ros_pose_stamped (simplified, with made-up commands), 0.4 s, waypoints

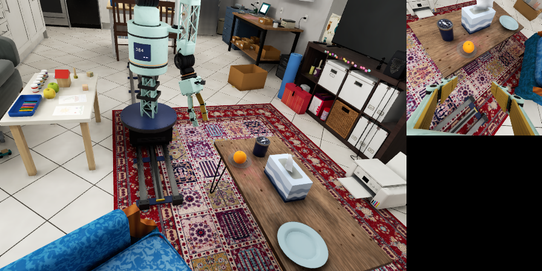R 615 519 179, 27 40 -88, 93 -35 12, 107. Base. Camera 1807 633 887, -83 -6 -56, -15 98 12
pose: {position: {x: 0.6149, y: 0.5187, z: 0.1791}, orientation: {x: -0.787, y: -0.565, z: -0.231, w: 0.087}}
gripper: {position: 0.1068}
base: {forward: 0.0000, left: 0.0000, turn_left: 0.000}

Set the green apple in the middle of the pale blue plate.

pose: {position: {x: 0.6149, y: 0.5184, z: 0.1796}, orientation: {x: -0.787, y: -0.565, z: -0.232, w: 0.088}}
base: {forward: -0.0321, left: -0.0136, turn_left: -0.098}
